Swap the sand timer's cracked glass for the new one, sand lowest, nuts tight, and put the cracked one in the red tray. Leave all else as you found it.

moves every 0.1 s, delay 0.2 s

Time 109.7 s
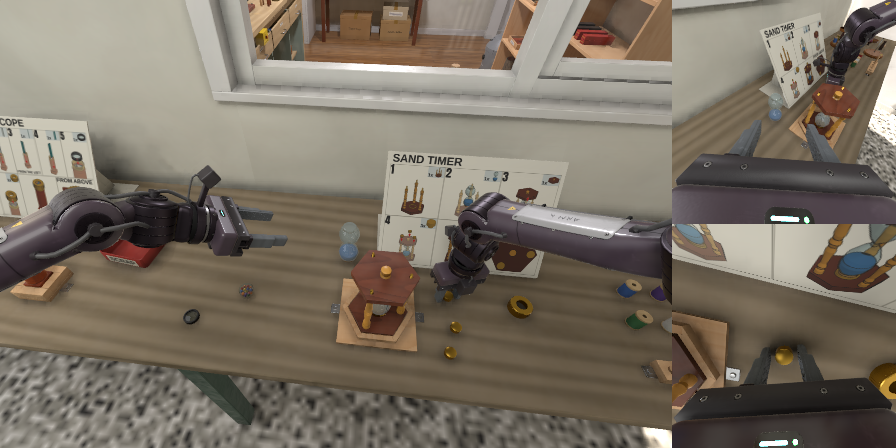C547 R570675347500600500598500519038e596563290 L473615351575553540548500412063e376570262 E506547

R496460498502497503500e512475495
R491455497504495506500
R485456496508491509500
R479460495511487512500
R477462495512486513500
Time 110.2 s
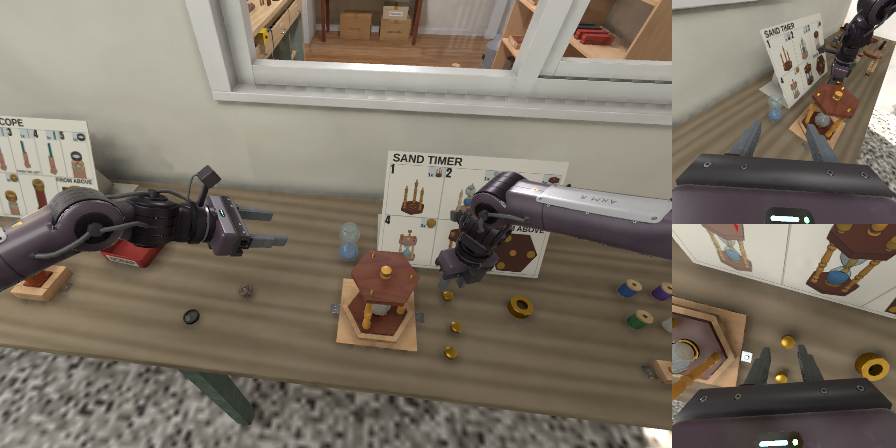C547 R567657346494600505597505525044e606551283 L473615351575553540548500412063e376570262 E506547

R477462495513487512500
R477464495514487512500
R476465496514487512500
R474467495515488511500
R472470494516488510500
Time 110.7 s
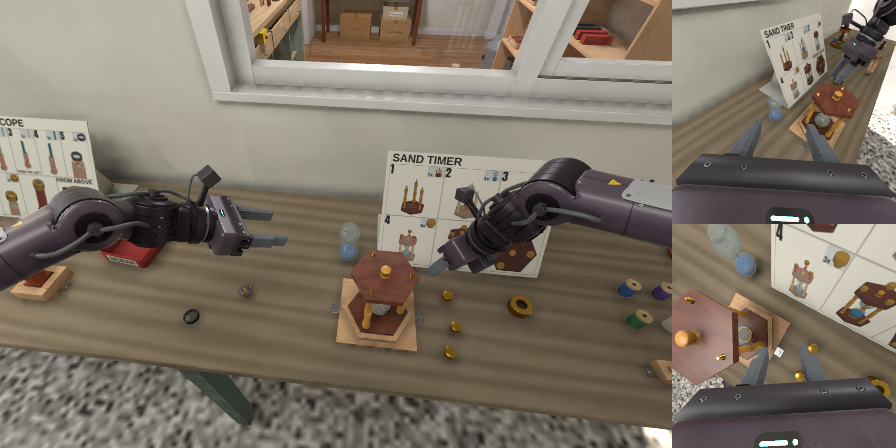C547 R556638344471593523586515549044e617548271 L473615351575553540548500412063e376570262 E506547

R471476492516489510500
R468482492517489510500
R464490491518490509500e505507492
R462496490517491508500e501510499
R469499491514493506500e501512501
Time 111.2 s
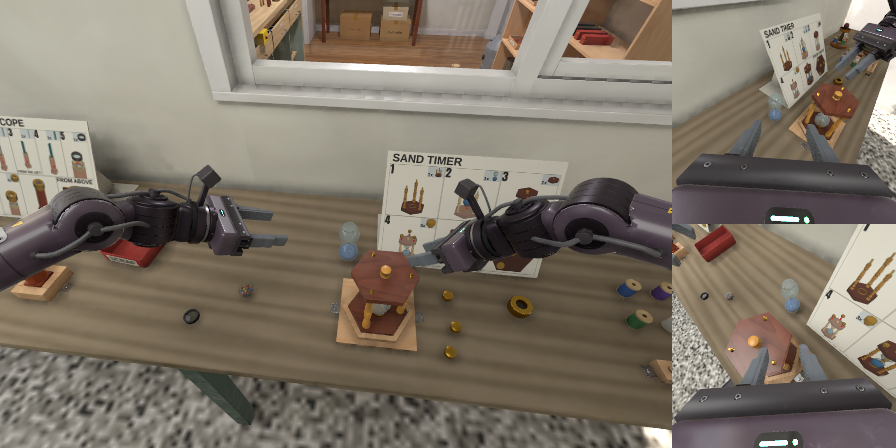C547 R540624341448575540570511571044e624550259 L473615351575553540548500412063e376570263 E506547

R479500493510495505500e499510502
R488500495506497503500
hold
R499499499501500501500
R500499499
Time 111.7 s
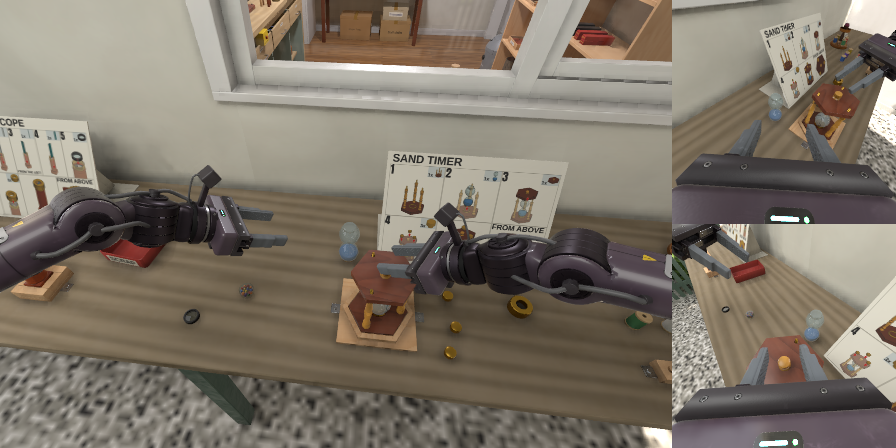C547 R525623338436559549560500580044e625555259 L473615352575553540548500412063e376570263 E506547

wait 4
R500500499
hold
hold
R500499499
hold
hold
R500508499
R500517499
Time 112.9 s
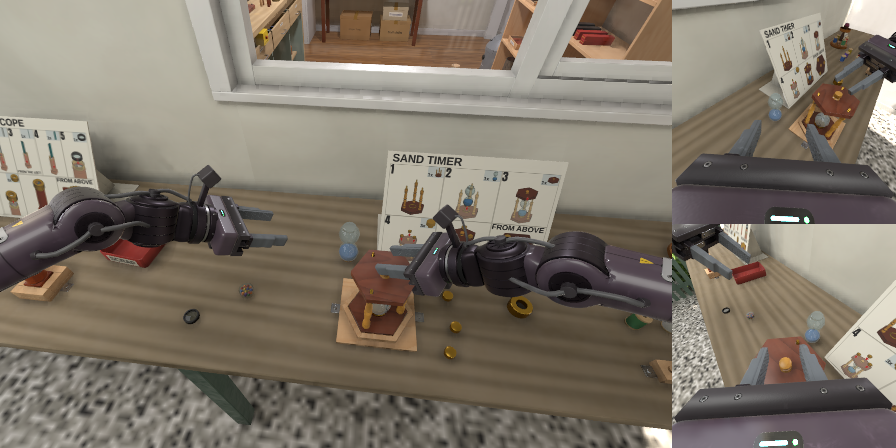C547 R525623338435559549560500580044e625555259 L473615352574553541548500412063e376570263 E506547

R500520499
R500517499
R501510499
hold
hold
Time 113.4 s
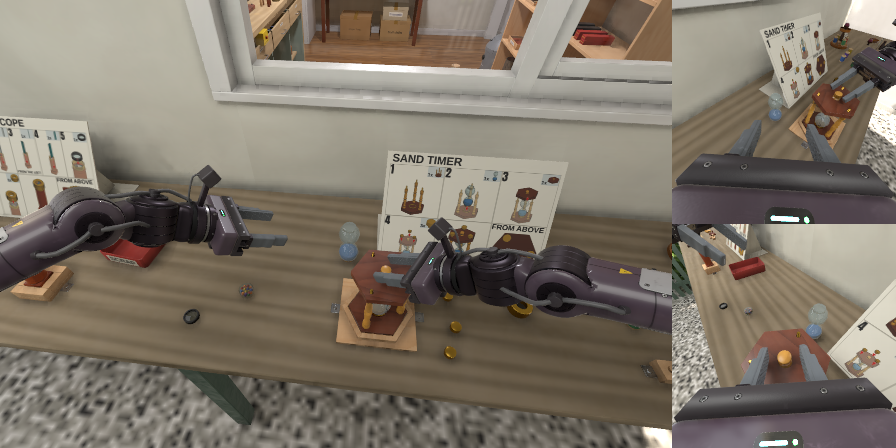C547 R525631338435559549560500580044e624558261 L473615352574553540548500412063e376570263 E506547

R500499499500500500466
hold
hold
R500499499
hold
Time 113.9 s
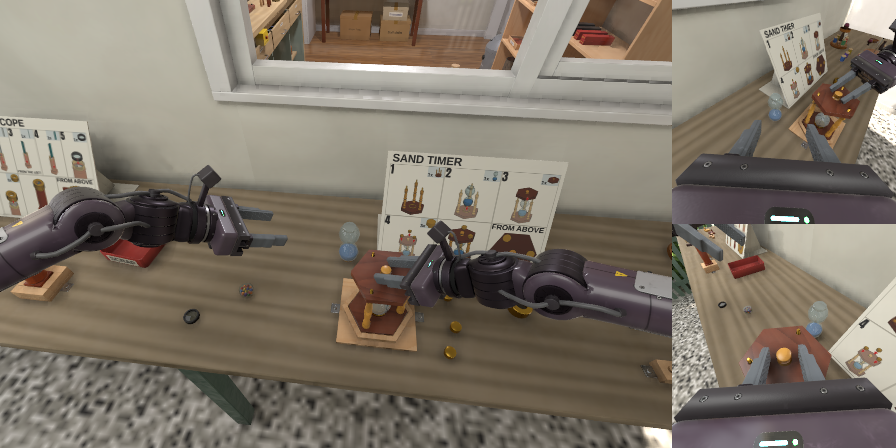C547 R525632338435559549560500580032e623558261 L473615352574553541548500412063e376570263 E506547

hold
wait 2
R500492499
R500486499
R500484499
R501483499 L502499497
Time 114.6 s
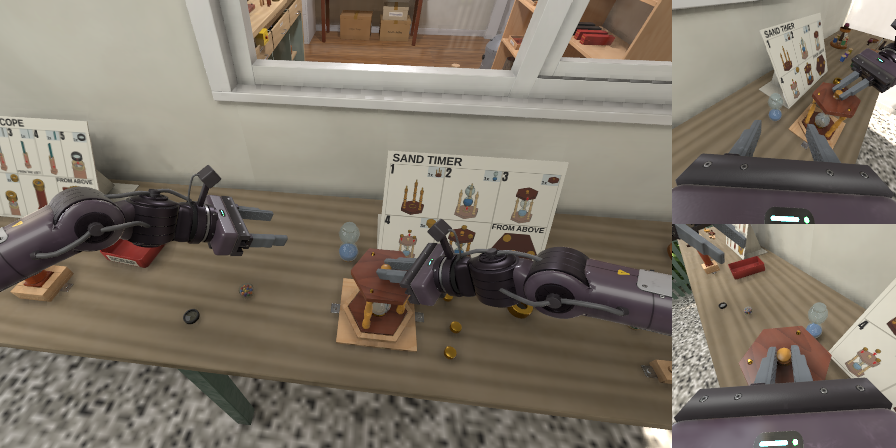C547 R525630338435559549560500580020e624558261 L473615351574553540548500412063e376570262 E506547

R503477500 L511501493500497501500
R507474503 L522503487499494502500
R521481512 L532505481498492502500
R536491522e504493492 L540506478498490502500
R544497527e501496495 L543506476498488503500
